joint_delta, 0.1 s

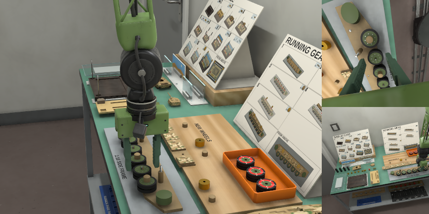R joints 10 60 114 1 6 -100, 764 -129 50, 0 0 -100, -100 2 0, 53. Torso joints 858. Base. Camera 559 -1020 580, 25 89 -39, 96 -27 0

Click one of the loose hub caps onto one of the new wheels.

R506486490497524497500 B500500500
